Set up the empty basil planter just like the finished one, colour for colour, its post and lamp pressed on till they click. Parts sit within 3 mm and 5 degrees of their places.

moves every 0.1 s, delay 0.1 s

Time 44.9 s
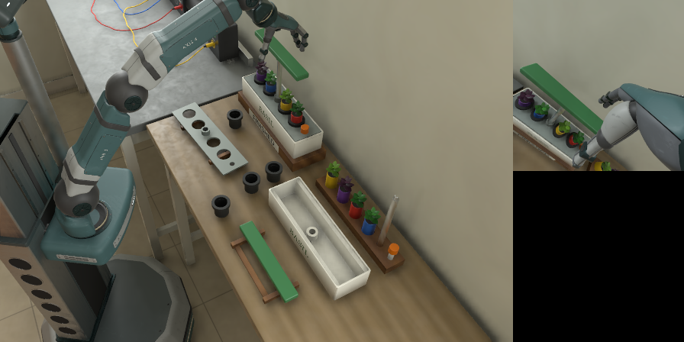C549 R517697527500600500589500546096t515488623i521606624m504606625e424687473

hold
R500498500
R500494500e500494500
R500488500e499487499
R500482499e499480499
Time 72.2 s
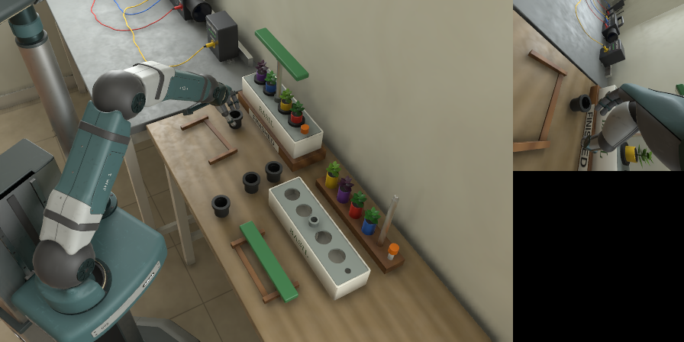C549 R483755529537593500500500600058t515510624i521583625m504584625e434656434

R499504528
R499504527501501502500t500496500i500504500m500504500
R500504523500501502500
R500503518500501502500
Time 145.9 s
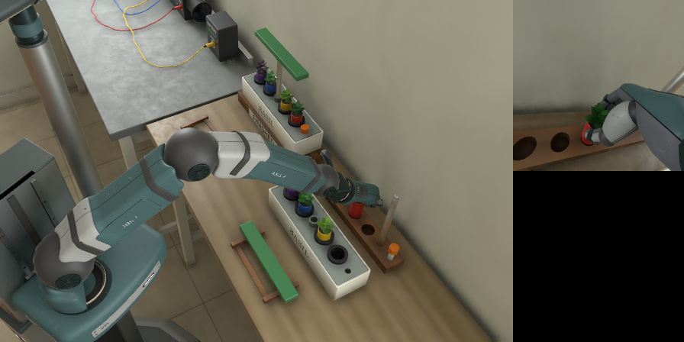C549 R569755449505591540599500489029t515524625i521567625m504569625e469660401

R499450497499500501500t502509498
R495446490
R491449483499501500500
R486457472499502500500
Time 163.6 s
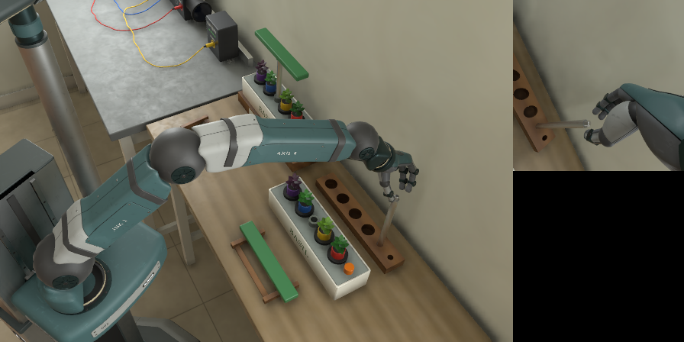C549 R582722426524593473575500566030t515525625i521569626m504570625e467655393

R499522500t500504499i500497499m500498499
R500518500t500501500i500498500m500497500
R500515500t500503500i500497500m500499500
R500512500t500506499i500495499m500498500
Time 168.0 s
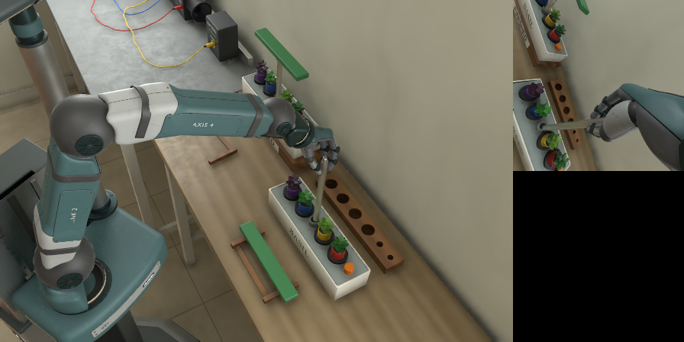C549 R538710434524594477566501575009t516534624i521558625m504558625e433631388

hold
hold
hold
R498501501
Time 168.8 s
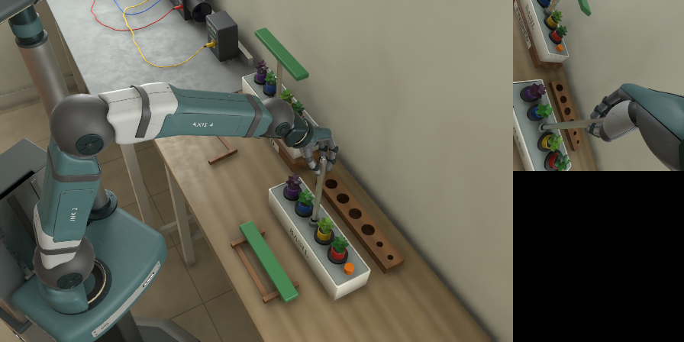C549 R538711436524594477565501576009t516534624i521558625m504558625e433631388

R499506500
R500504500
hold
hold
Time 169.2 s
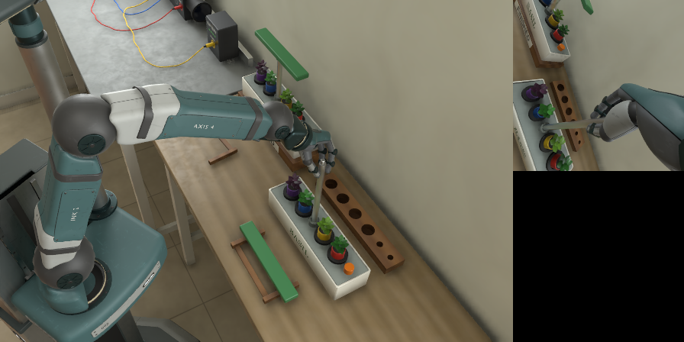C549 R538713436524594477565501576009t516534624i521558625m504558625e433631388

hold
R500505498501501500500t500508497i499493498m501498499
R501511497502503500500
R501516497
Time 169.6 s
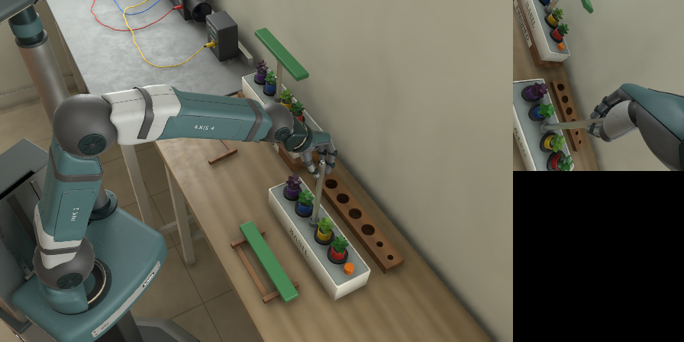C549 R538715435524595478567500574009t515534624i521558625m504558625e434632388

R501519499
R500521500
R500522500
R499520500
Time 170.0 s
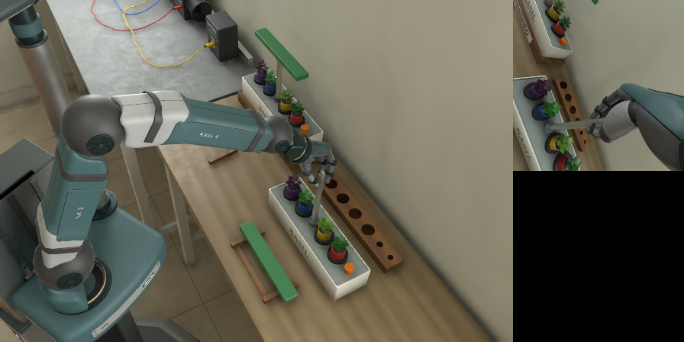C549 R538724435524595478567500574009t515534624i521558625m504558625e437633390

R500515500
R500513500
R499515499500500501500
R500513499
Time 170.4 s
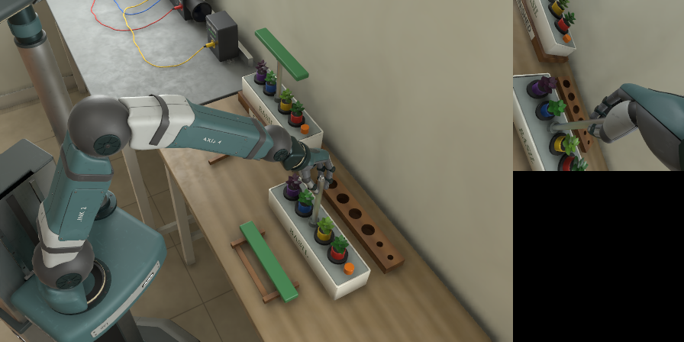C549 R538729435524595479568499574009t514534624i521557625m504558625e439634391

hold
hold
R499502499
R500499499
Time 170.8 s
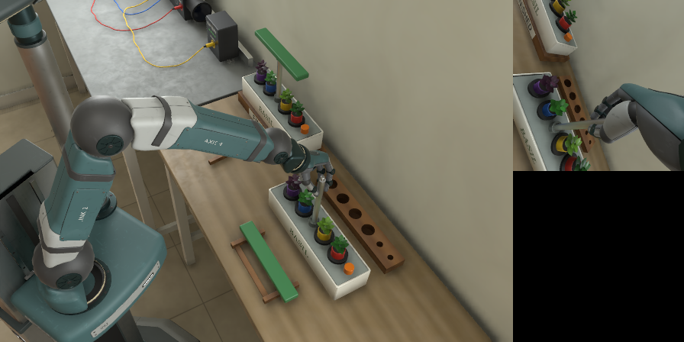C549 R538729435524595479568500574009t513534624i521557625m504558625e439634391

R500496500t503509498i500495498
R500493500
hold
hold
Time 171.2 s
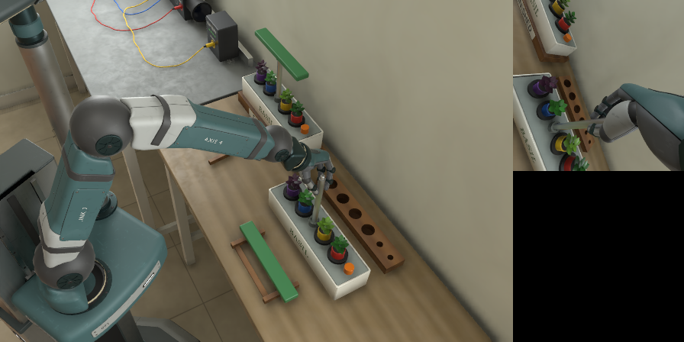C549 R538728435523595478568500574009t515535624i521558625m504559625e439634390

R500499499
hold
hold
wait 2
R498499500501500499500
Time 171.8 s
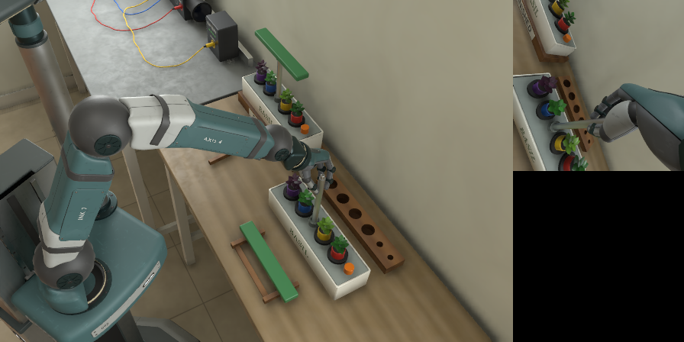C549 R538727435524595478568500574009t515535624i521558625m504559625e439634390

R496498500501500498500
hold
hold
R500499500
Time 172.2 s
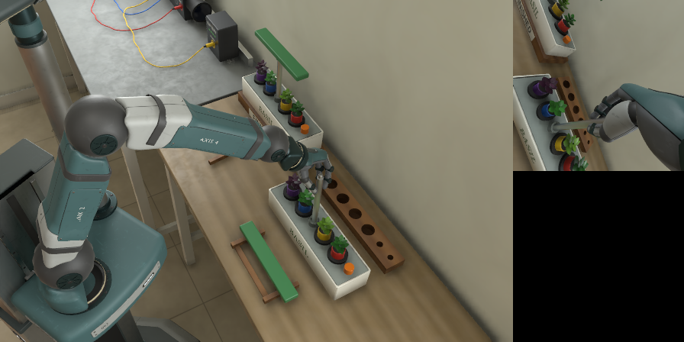C549 R537727435525595479567498574009t515535624i521558625m504559625e437633390

hold
hold
hold
hold
R500500500t503508498i499494498m500496499
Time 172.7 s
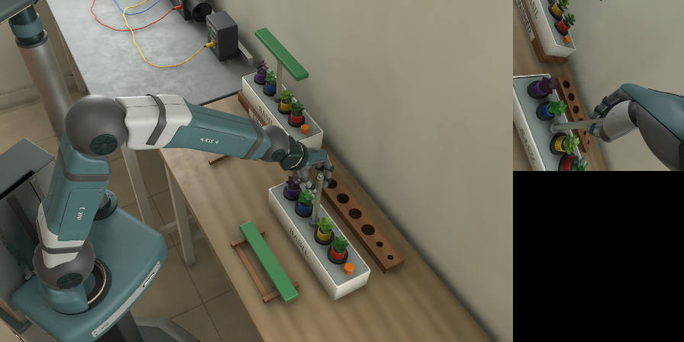C549 R537727435525595479567498574009t515535624i521558625m504559625e437633390

R500501500501501500500
hold
hold
hold
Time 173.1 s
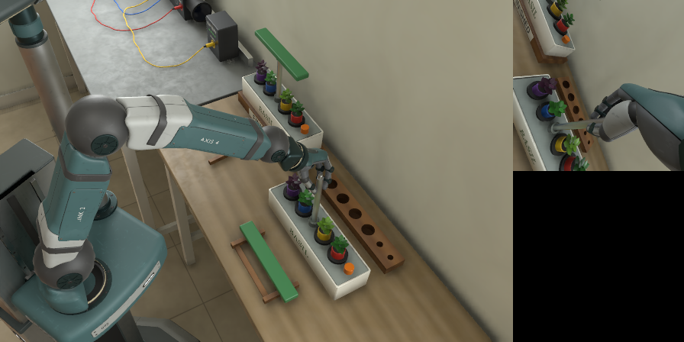C549 R537727435525595480568498573008t517535624i521558625m504558625e437633390

hold
Rt500508498
hold
hold
R500501501
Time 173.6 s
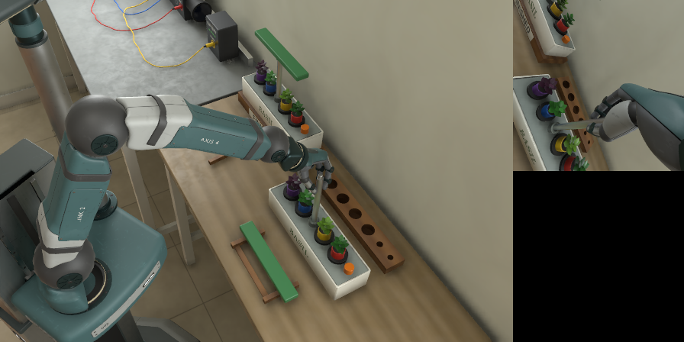C549 R537727435525595480568498573008t516535624i521558625m504558625e437633390

R499503501
R499505501
R500505500
R500506500
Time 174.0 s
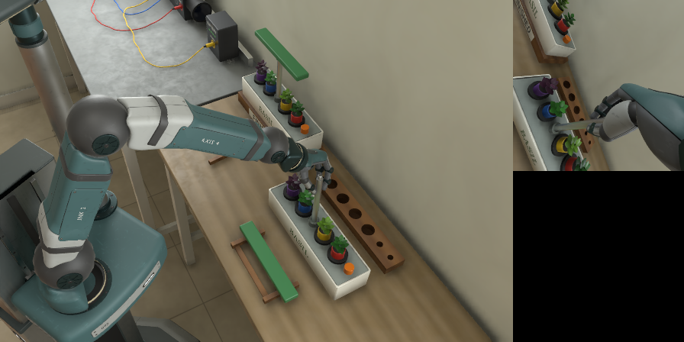C549 R537729435525595480568498573008t516535624i521558625m504558625e438634390

R500508500
R499509500
R500509500
R500505500
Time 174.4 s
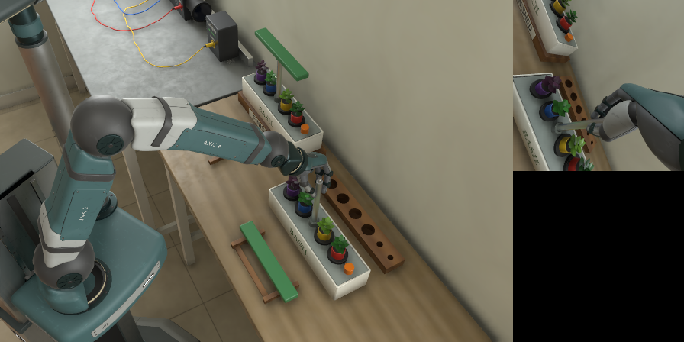C549 R537733435525595480568498573008t516535624i521558625m504558625e440635391

hold
hold
Rt499508498
hold
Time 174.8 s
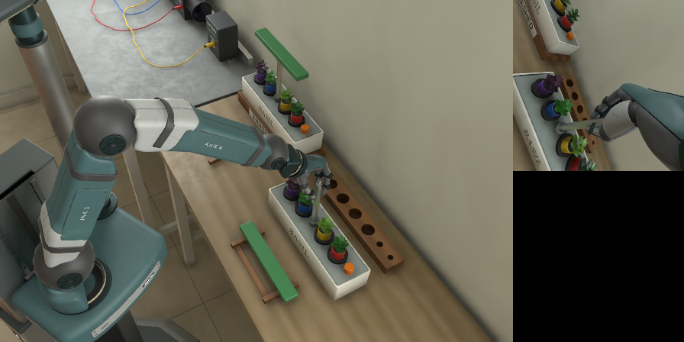C549 R537733435525595480568498573009t516535624i521558625m504558625e440635391

Rt500504499i500497499m500498499
Rt501500500i500501500m500499500
Rt501498500i500502500m500502500
Rt501496500i500504500m500504500
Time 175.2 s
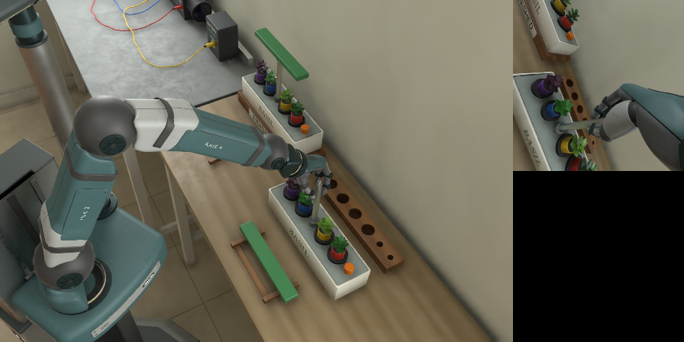C549 R537733435525595480568498573012t516533625i521560625m504559626e440635391

Rt500494500i500506500m500508500
Rt499495500m500507500
Rt499497500m500504500
hold
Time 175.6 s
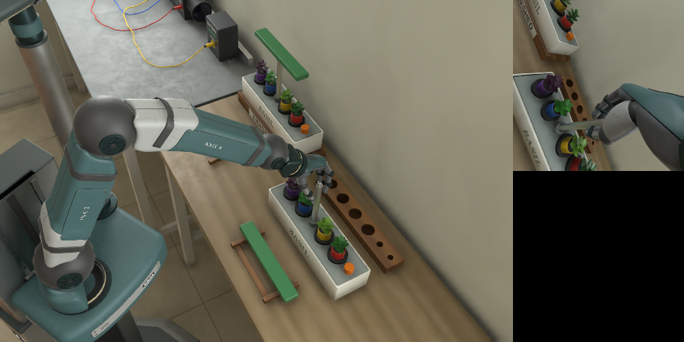C549 R537733435525595480568498573023t516528625i521565625m504566626e440635391

R500495500
R500487500
R500478499
R499473499
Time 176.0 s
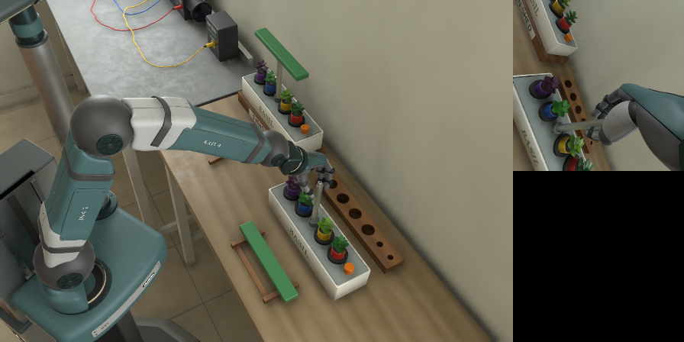C549 R537727435525595480568498573023t515528624i521565625m504566626e438633390

R500475499t500504499i500498499m500498499
R501481500t500508498i500496499m500497499
R502487500t500502500i500499500m500499500
R502489499t500504500i500498500m500499500
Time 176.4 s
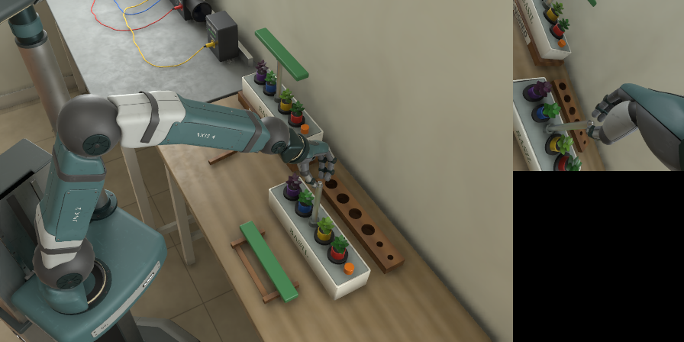C549 R537720435525595480568498573016t516533623i521563625m504564625e435632389

R501492499t500506498i500496499m500498499
R500496499t501510497i500494498m500496498
Rt500498500i500502500m500500501
Rt500499501i500501501m500500501
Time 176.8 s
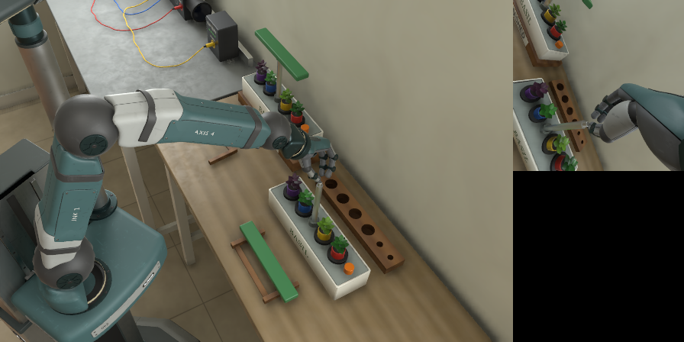C549 R538718435525595480568498573010t516537622i521560624m504563625e434632388

Rt499496503i500501502m500497501
Rt499499502m500495500
Rt500502501i500496500m500495500
Rt500505500i500495500m500495500
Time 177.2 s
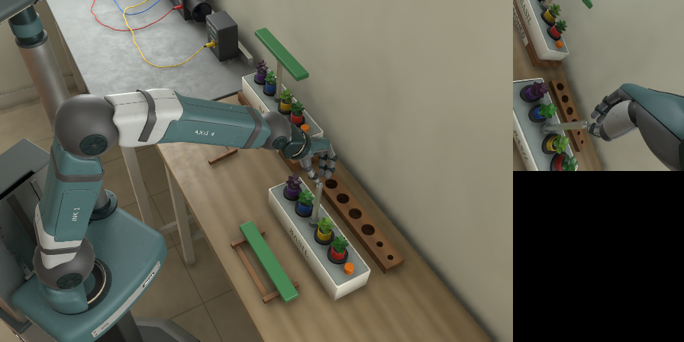C549 R538718435525595480568498573007t515536625i521559625m504558625e434632388

Rt500505500i500495500m500495500
Rt500505500i500495500m500495500
Rt500505500i500495500m500495500
Rt500502499i500499499m500499499
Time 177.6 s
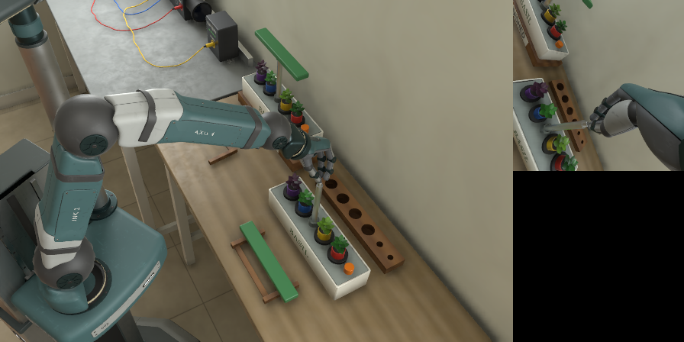C549 R538718435525595480568498573000t515541625i521554626m504553625e434632388

Rt500506498i500496499m500498499
Rt501511496i500493497m500497498
Rt501512496i499491497m500496499
Rt500504499i500497499m500499500
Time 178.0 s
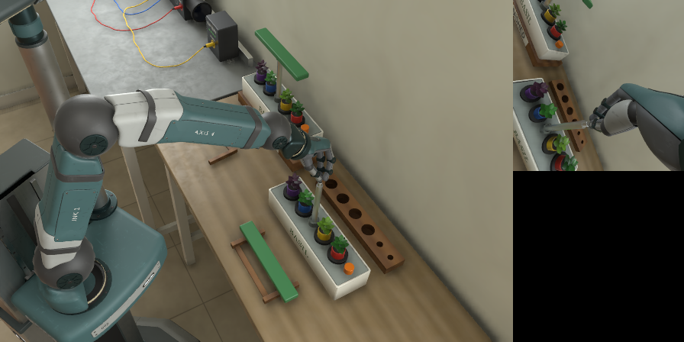C549 R538718435525595480568498573000t515544624i521553625m504551625e434632388

Rt501502499
R500503500
R500508500t500503499i500498499
R500512500t500503499
R500513500
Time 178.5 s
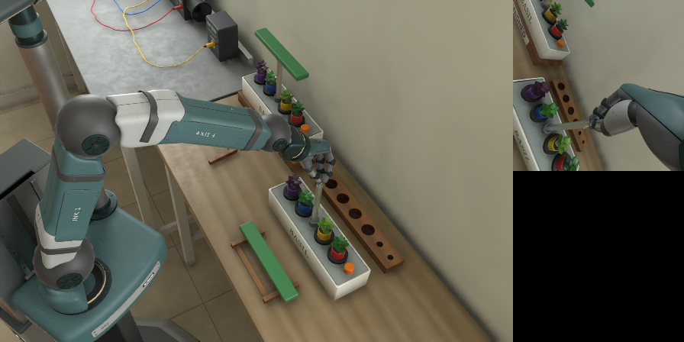C549 R538721435525595480568497573000t514544624i522553625m504551625e435632389

R500514500t501505499i499496499
R500518500t502505499
R500519500t503505499i499494498m500497499
R501519500t504505499
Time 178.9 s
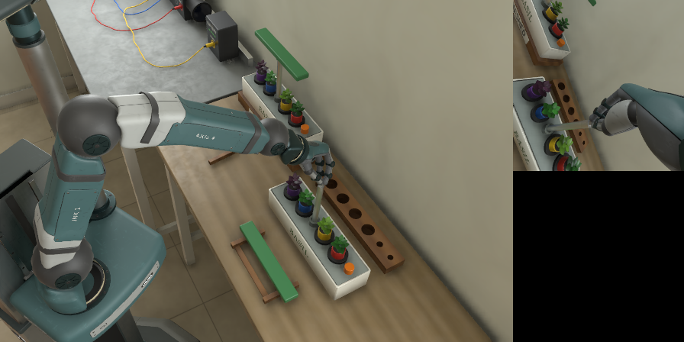C549 R537721435527594480568496573000t511547623i521553626m504553626e436632389

Rt505506498i499493497
Rt505506498m501495498
R502518500t505507498i499493498
R502519500
R502522500
R502523500i500494497
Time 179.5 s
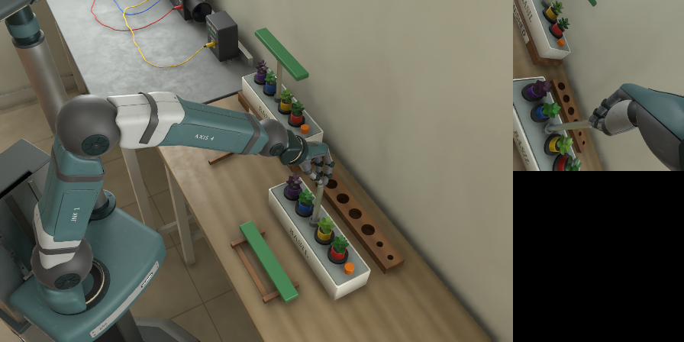C549 R537722435527594481568495573000t511547622i521551625m504553626e436632389

hold
hold
R502513501t505505499i499495498m501496498
R502504501t504496501i499501500m501500499
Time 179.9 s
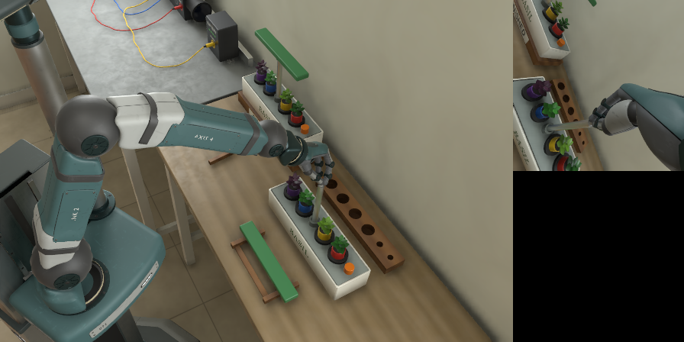C549 R537722435527594480568496573000t511548622i522551625m504554626e436632389

R502495501t504487502i500508500m500505499
R502487500t504485502i500511501m500507500
R501488499t502486502i500510501
Rt500493501
